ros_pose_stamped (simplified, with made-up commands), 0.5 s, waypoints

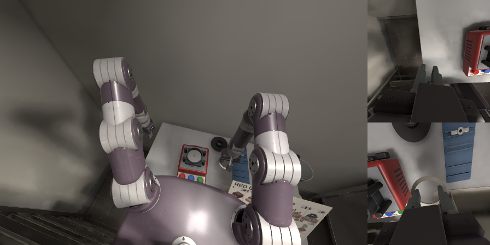R 371 -139 157, 1 -1 -100, 10 -99 1, 44. L 368 341 251, 0 0 -100, -24 -97 0, 17. Base. Camera 14 22 965, 57 16 -81, 28 -96 0
right_pose: {position: {x: 0.3710, y: -0.1387, z: 0.1574}, orientation: {x: 0.999, y: 0.050, z: 0.003, w: 0.003}}
right_gripper: {position: 0.0441}
left_pose: {position: {x: 0.3679, y: 0.3408, z: 0.2513}, orientation: {x: -0.993, y: 0.122, z: 0.002, w: 0.001}}
left_gripper: {position: 0.0173}
base: {forward: 0.0000, left: 0.0000, turn_left: 0.000}

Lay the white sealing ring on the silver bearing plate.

right_pose: {position: {x: 0.3606, y: -0.0153, z: 0.2220}, orientation: {x: 0.999, y: 0.050, z: 0.001, w: 0.001}}
right_gripper: {position: 0.0459}
left_pose: {position: {x: 0.3676, y: 0.3410, z: 0.2513}, orientation: {x: -0.993, y: 0.122, z: 0.002, w: 0.001}}
